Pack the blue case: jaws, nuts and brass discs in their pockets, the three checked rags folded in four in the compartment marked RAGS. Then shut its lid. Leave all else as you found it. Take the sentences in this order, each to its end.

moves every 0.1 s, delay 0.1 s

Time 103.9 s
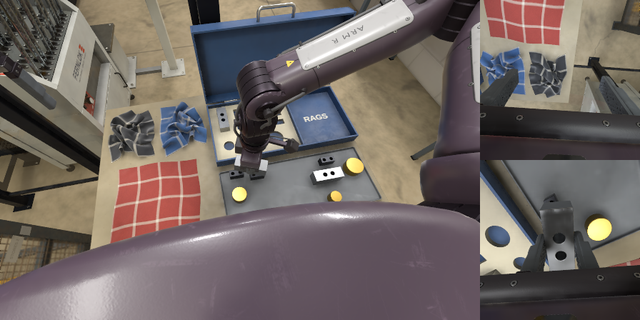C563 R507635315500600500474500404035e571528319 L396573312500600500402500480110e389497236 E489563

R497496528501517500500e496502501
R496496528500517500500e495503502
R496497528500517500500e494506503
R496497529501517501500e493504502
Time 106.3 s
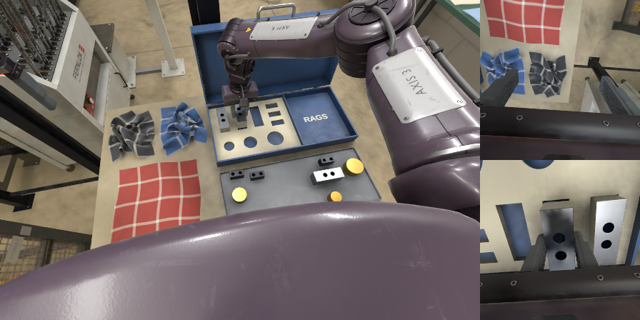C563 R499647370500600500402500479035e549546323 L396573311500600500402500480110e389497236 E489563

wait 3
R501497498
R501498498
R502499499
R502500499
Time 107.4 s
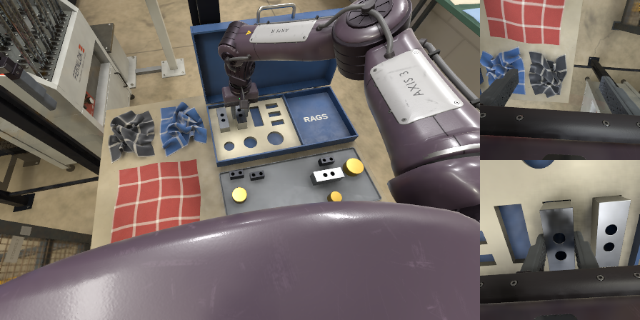C563 R499649370500600500402500479035e548547323 L396573311500600500402500480110e389497236 E489563

R501502498
R502501498
R502500499
R501500499
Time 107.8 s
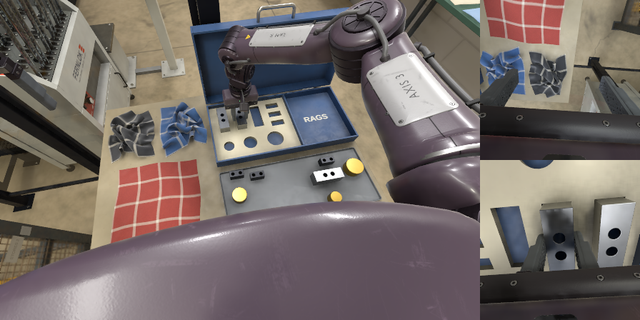C563 R499652370500600500402500479035e548549323 L396573311500600500402500480110e389497236 E489563

R501499499
R501500498
hold
R501497499
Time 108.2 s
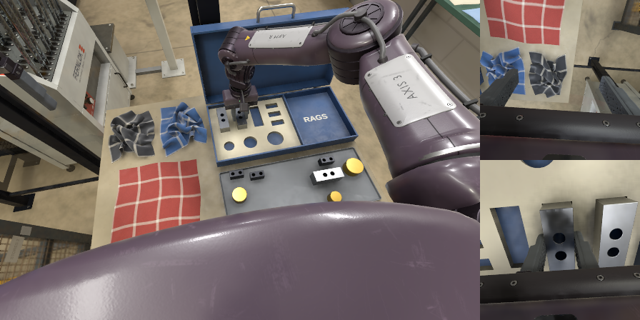C563 R499652370500600500402500479035e548549323 L396573311500600500402500480110e389497236 E489563

hold
hold
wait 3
R501497499500500500515
R501499498500500500514
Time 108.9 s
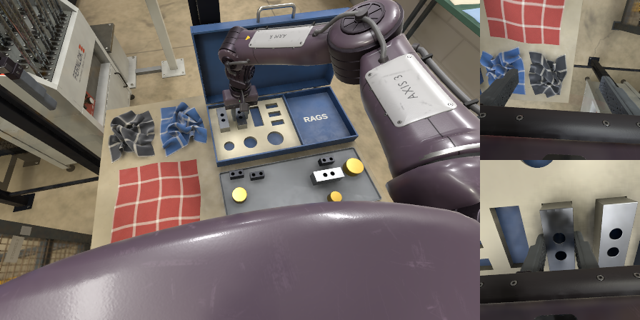C563 R499652370500600500402500479035e548549323 L396573311500600500402500480110e389497236 E489563

hold
hold
hold
hold
hold
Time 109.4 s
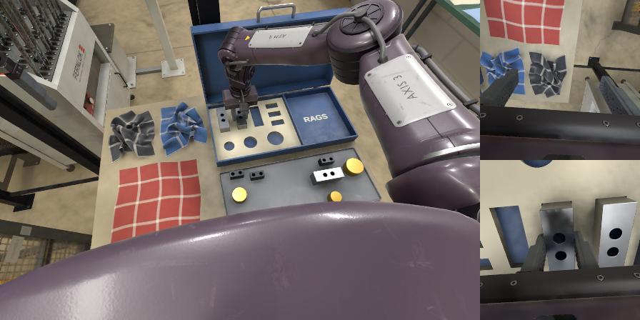C563 R499652370500600500402500479038e548549323 L396573311500600500402500480110e389497236 E489563

hold
hold
hold
hold
R501499499
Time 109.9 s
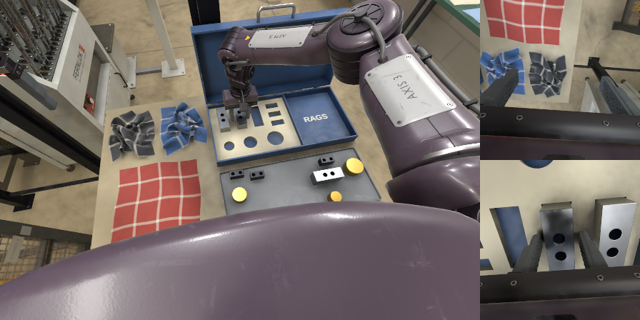C563 R499652370500600500402500479049e548549323 L396573311500600500402500480110e389497236 E489563

R501495499
R502488499
R502479498
R504473497
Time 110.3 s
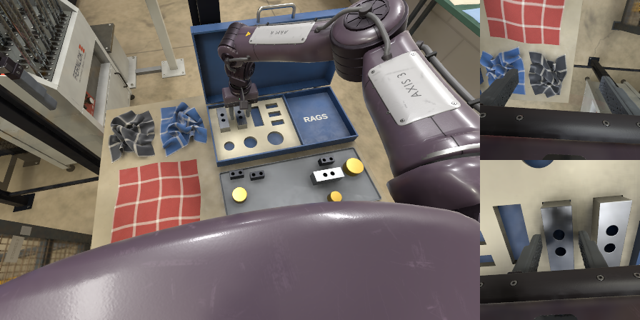C563 R499647370500600500402500479049e549546323 L396573311500600500402500480110e389497236 E489563

R509474492500496500500
R517479486500491500500
R523487481500486500500
R527495478500484500500e530487496
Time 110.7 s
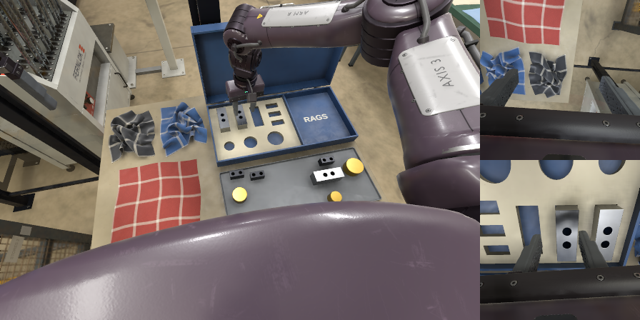C563 R506638365500600500406500466049e560539322 L396573311500600500402500480110e389497236 E489563

R528499477500483500500
R528500476499483500500
R529500476499483500500
R529499476500483500500
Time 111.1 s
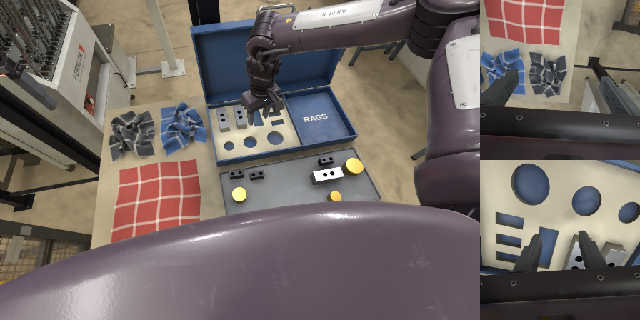C563 R518638355500600500418500443049e574535319 L396573312500600500402500480110e389497236 E489563

R529499476500483500500
R528500476500483500500e524494489
R528500476500483500500e524497488
R528500477500483500500e528504486
